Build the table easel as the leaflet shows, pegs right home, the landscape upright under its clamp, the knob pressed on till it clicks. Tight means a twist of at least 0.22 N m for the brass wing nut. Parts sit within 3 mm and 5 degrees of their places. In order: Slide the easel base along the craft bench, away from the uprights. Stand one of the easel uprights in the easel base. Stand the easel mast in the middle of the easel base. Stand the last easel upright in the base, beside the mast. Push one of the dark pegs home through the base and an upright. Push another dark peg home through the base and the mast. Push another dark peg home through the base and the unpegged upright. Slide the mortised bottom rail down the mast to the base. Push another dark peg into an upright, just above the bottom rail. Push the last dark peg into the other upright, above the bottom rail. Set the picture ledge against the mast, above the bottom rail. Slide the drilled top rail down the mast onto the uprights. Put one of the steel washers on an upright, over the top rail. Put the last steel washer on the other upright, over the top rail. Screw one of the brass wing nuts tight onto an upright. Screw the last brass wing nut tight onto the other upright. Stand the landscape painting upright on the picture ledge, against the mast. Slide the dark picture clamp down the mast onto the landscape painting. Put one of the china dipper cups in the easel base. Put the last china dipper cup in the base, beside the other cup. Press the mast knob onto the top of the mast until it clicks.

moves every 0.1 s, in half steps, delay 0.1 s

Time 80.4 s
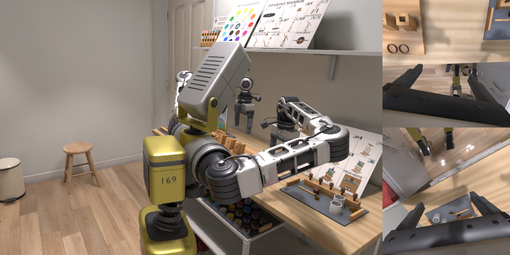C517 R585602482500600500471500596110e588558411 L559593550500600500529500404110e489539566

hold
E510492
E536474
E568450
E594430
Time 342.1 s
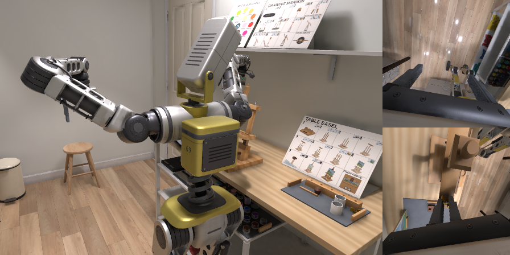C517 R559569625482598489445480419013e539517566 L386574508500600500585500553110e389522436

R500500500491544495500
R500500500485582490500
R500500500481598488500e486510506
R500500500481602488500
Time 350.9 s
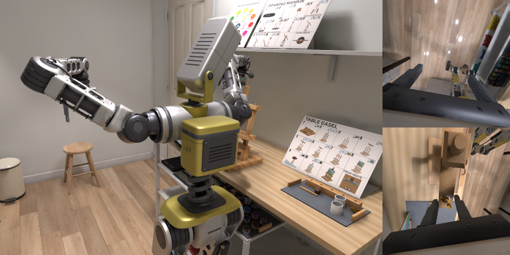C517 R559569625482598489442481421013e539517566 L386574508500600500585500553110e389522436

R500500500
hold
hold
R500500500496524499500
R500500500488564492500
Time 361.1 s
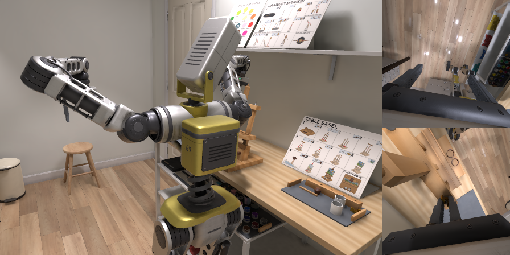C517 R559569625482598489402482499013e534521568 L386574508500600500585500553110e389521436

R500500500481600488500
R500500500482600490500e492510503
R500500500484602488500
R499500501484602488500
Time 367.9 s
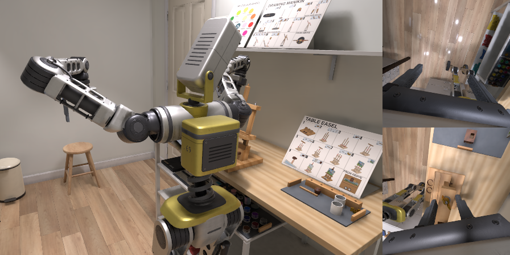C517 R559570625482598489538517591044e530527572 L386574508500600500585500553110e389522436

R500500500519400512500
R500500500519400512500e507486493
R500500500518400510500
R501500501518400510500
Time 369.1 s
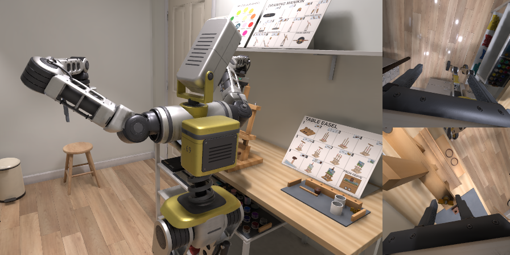C517 R559570625482598489409479465044e536519567 L386574508500600500585500553110e389522436

R500500500518400510500e516486491
R500500500513422509460
R500498500506462505460
R500500500501490501468
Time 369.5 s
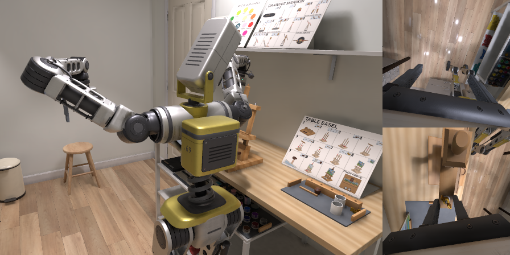C517 R559569625482598488442480421013e539517566 L386574508500600500585500553110e389522436

hold
R500500500496528496500
R500500500487574491500
R500500500481604488500e485510508
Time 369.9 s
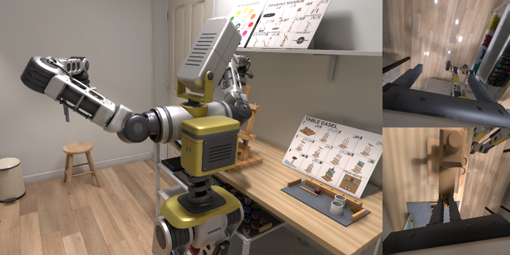C517 R559570625482598488424479439013e537519567 L386574508500600500585500553110e389522436

R500500500479612487500
R499500499479612487500e486512506
R499500499479614487500
R500500500479614487500
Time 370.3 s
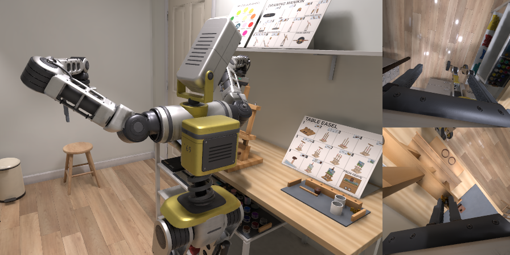C517 R559570625482598488403485521013e534521569 L386574508500600500585500553110e389522436

R500500500479614487500e489512506
R500500500485588490500
R500500500494542495500
hold
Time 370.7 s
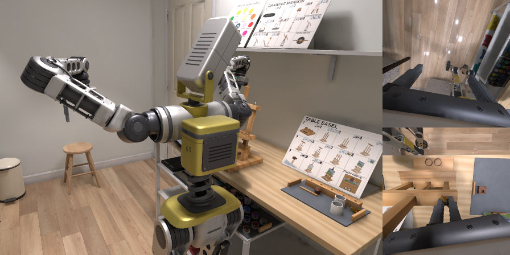C517 R559570625482598488433496574013e532524570 L386574508500600500585500553110e389522436

hold
R500500500499514499500
R500500500496530496500
R500500500496536496500
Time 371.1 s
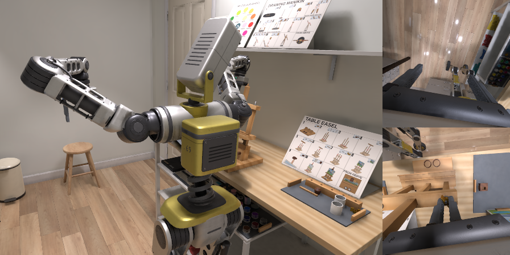C517 R559570625482598488441499581013e532524570 L386574508500600500585500553110e389522436

R500500500496534496500
R500500500496534496500e499500501
R501500501496536496500
R501500501496536496500
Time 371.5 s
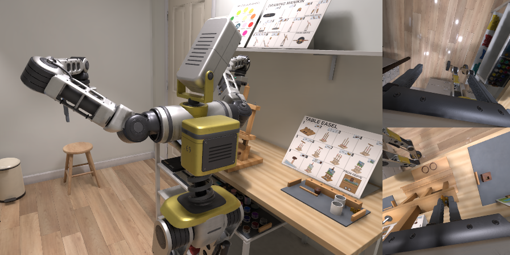C517 R559570625482598489464504593013e531525570 L386574508500600500585500553110e389522436

R500500500496534496500
R499500501494534495500
R499500501493536496500
R501500501494538498500e500500500
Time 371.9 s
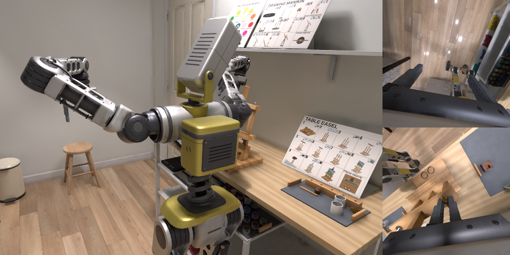C517 R559570625482598488488509599013e531526571 L386574508500600500585500553110e389522436

R500500500496536496500
R500500500497526497500
R501500501497518497500
R501500501497516497500
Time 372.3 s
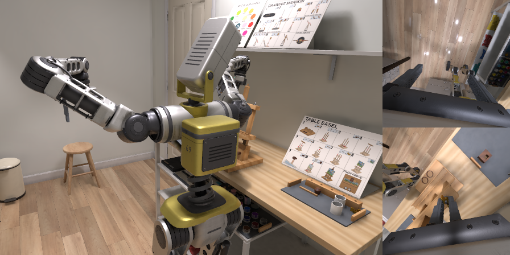C517 R559570625482598489506513599013e530527571 L386574508500600500585500553110e389521436

R501500501499516499500
R500500500499516499500
R500500500499516499500
hold
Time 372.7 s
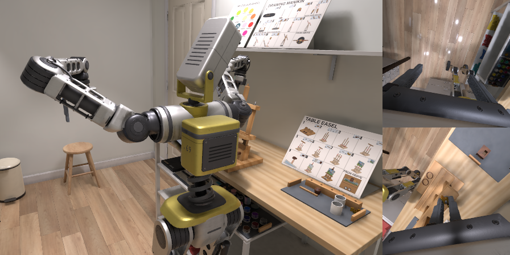C517 R559570625482598489515514598013e530527572 L386574508500600500585500553110e389521436

hold
hold
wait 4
R500502503500506500514
R500502503499508499500
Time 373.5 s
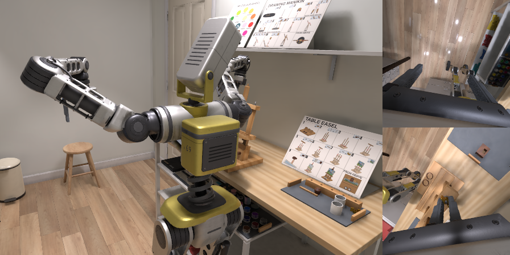C517 R559570625482598489516514598013e530527572 L386574508500600500585500553110e389521436

hold
hold
hold
hold
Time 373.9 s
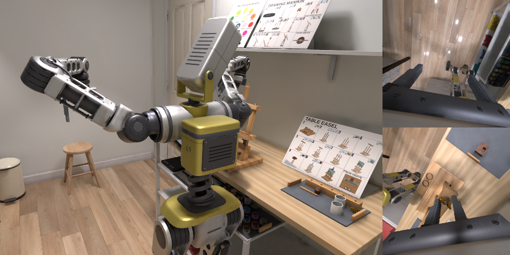C517 R559570625482598489519515597027e530527572 L386574508500600500585500553110e389521436

hold
R503482503
R506466511504498501500
R509466541521490500500
R517480574541480496500e527488497
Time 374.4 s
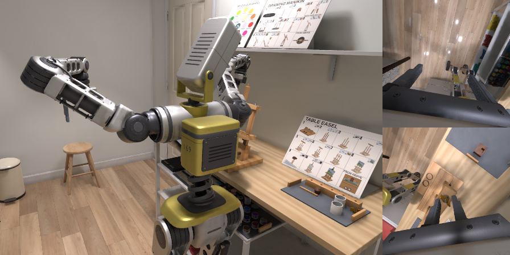C517 R560565628482598492518511598027e534526572 L386574508500600500585500553110e389521436

R542508591555476490500e513494498
R569532588561478482500e496500499
R597544557552488477500e490502499
R614548519540498476500e494500500
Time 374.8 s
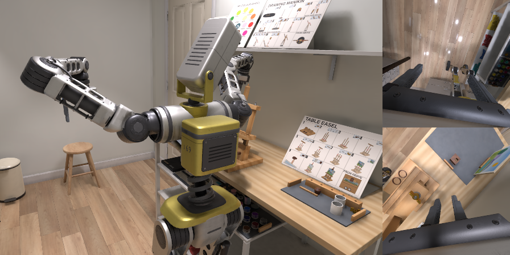C517 R571568646490595528501472596027e536526572 L386574508500600500585500553110e389522436

R619550483527506479500e500498500
R617550459516512482500e508498499
R610550443509516487500e516500500
R604550432504518490500e523500501
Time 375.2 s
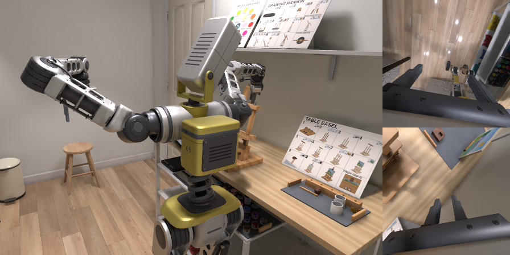C517 R596579641505589545501455589027e538525572 L386574508500600500585500553110e389522436

R596550422501518493500e526500501
R589550415500518494500e531500501
R581550412497518497500e534500501
R577550408494520498500e540502500
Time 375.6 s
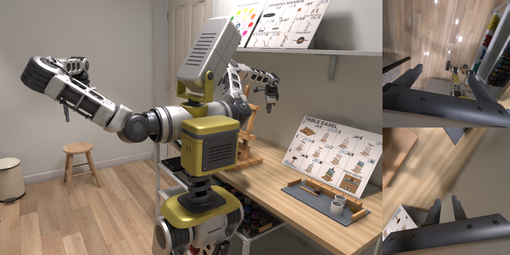C517 R617590624515588544510454588027e545525572 L386574508500600500585500553110e389522436

R572552404494520498500
R566550398494518500500
R562548394495520503500
R557548393495520503500e555504493
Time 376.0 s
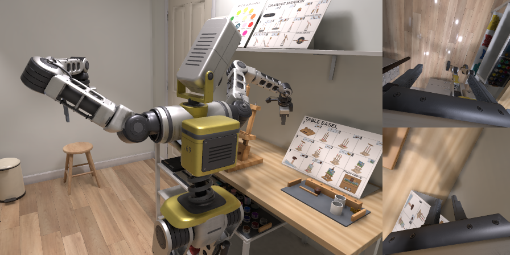C517 R632601602521590538523457588027e555527572 L386574508500600500585500553110e389522436

R552548391493520502500e557506490
R549546388495520503500e557512490
R543546386493518505500e560516489
R538544384493518505500e563518486
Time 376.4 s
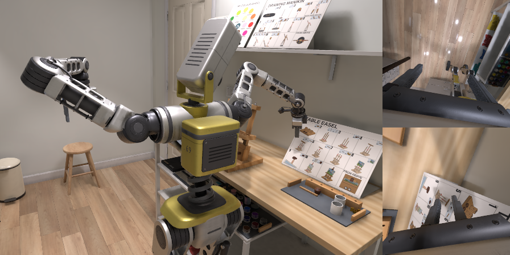C517 R644611577524592531537462585027e569529569 L386574508500600500585500553110e389522436

R536542382493520505500e563522484
R531540381493520505500e563528481
R528538378493520505500e562532478
R527538377493518505500
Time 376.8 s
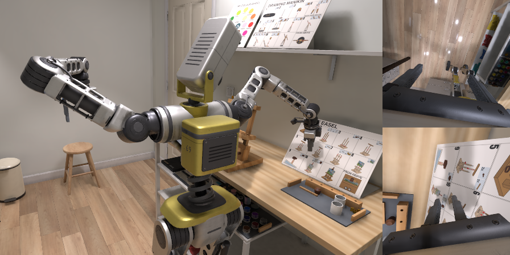C517 R651621551524594523551468580027e583535565 L386574508500600500585500553110e389522436

R522534375492518506500
R520530376492518506500
R515528374493518505500
R514528373495516506500
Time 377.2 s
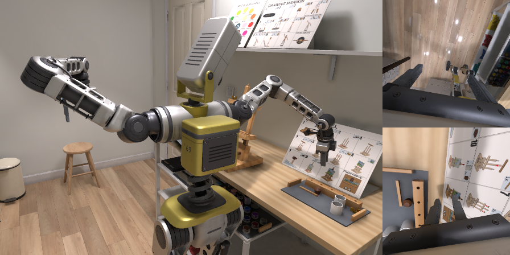C517 R656628523522596514563475574027e596546558 L386574508500600500585500553110e389522436

R512526372493514507500
R511524373492512509500
R508522373491512510500
R507522375491510513500
